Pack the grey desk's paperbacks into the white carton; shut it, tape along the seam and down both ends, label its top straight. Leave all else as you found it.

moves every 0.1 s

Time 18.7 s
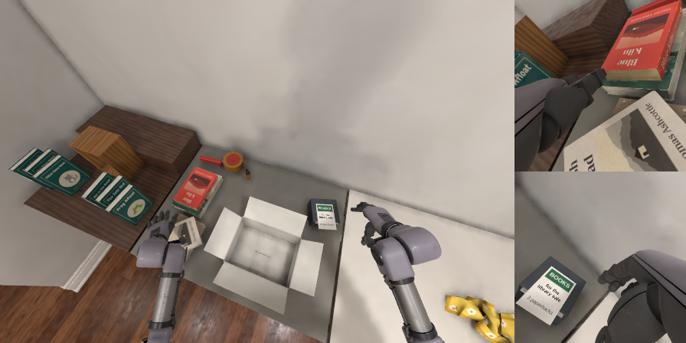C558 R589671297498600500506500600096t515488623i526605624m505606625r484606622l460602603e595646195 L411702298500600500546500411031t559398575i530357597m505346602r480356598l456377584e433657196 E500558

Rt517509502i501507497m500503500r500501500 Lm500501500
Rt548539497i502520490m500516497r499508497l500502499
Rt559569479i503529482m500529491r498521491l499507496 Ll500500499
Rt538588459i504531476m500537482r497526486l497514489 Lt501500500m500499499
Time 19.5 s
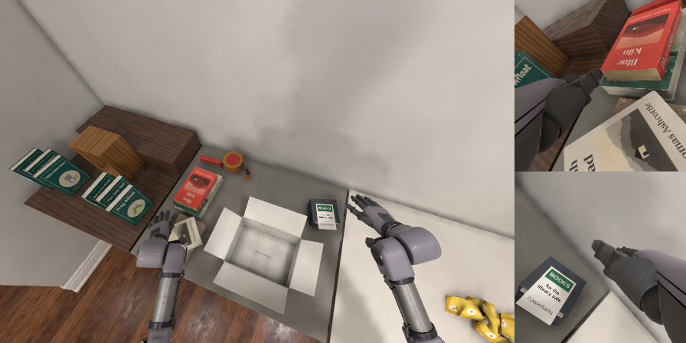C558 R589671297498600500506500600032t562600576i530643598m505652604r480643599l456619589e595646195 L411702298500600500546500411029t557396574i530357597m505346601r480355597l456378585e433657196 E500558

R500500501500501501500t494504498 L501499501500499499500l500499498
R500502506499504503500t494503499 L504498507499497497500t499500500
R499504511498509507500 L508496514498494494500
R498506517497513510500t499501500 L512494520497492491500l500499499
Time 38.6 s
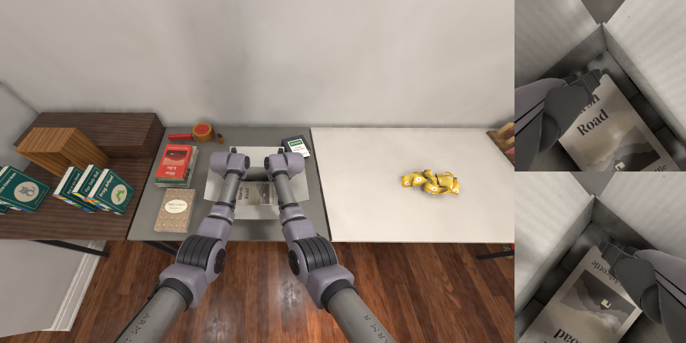C558 R506689347420561501561580499029t556604575i530642597m505654601r480645597l456620588e530625264 L491689347579561498561420498029t556396574i530358598m505347602r480356598l456377585e465624266 E500558

Li500499499
hold
R501499500 L500498500
R501490500500500501500m500497503 L499490500500500499500
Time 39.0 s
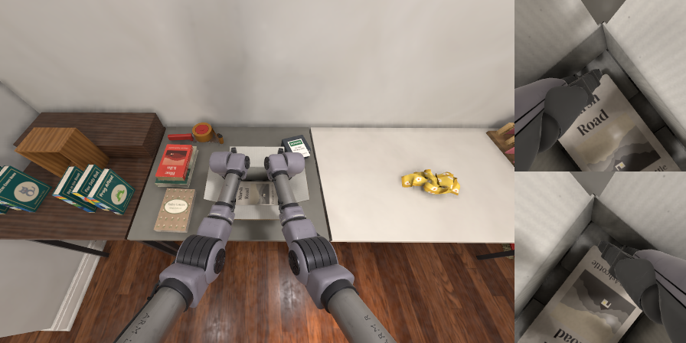C558 R506689347420561501561580499029t556604575i530643597m505654602r480645597l456620588e530625264 L491689347580561498561420498029t556396574i530357597m505347602r480356598l456377585e465624266 E500558

R502480500500500503500m500500499 L498480500500500497500
R503469500500500504500 L497470500500500496500
R505464500500500505500m500502498 L496463500500500495500
R507458500500500508500 L493458500499500492500
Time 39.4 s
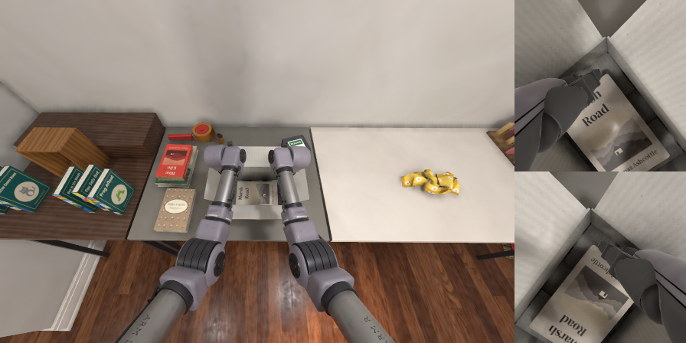C558 R507677347417556502556583499029t556604575i530643597m505653602r480645597l456620588e530627263 L490677347582557499557418498029t556396574i530357597m505347602r480356598l456377585e464626264 E500558

R511454501500500511500 L490454500499500489500
R512451502500499512500 L488451502500500488500
R512450503500499512500m500500499 L489450503500501488500
R508449509500499508500 L492450509500501492500
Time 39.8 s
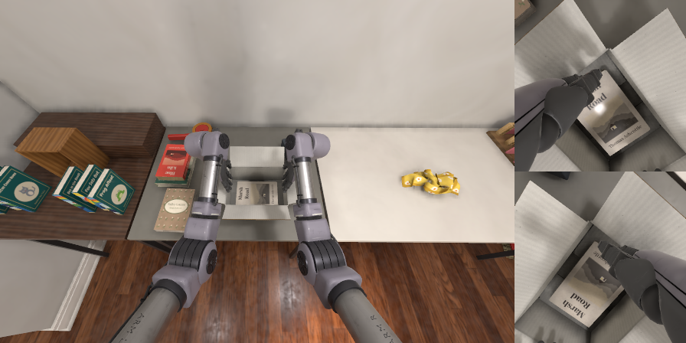C558 R511657347410543502543590499029t556604575i530643597m505653602r480645597l456620588e536627264 L486657348590543499543410499029t556396574i530357597m505347602r480356598l456377585e458626266 E500558

R504450515m500500499 L496450515
R501453518 L499453517
R501463515500500501500 L500463515
R500479507 L500480507
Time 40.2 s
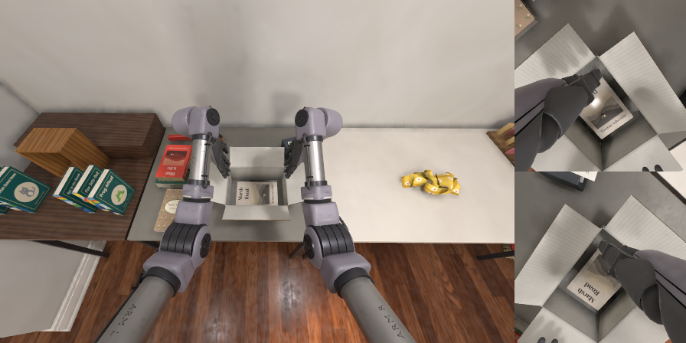C558 R512639353408540502540592500029t556604575i530643597m505653601r480645597l456620588e538618272 L485639353591541498541409498029t556396574i530357597m505347602r480356598l456377585e456617274 E500558

L500493502
hold
L500500500
hold
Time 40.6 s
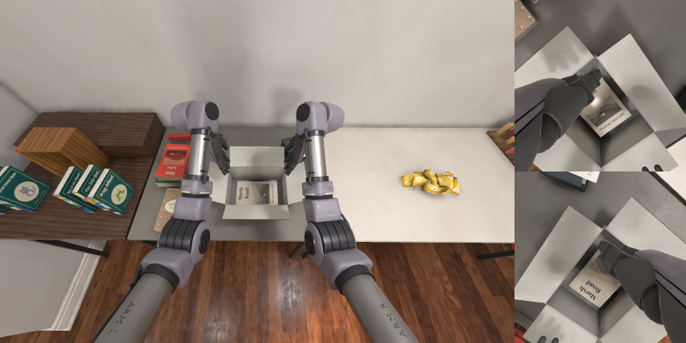C558 R512637353408540502540592499029t556604575i530643597m505653601r480645597l456620588e539616273 L485637354591541498541409499029t556396574i530357597m505347602r480356598l456377585e456615275 E500558

hold
hold
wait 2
B501499501
B503495506
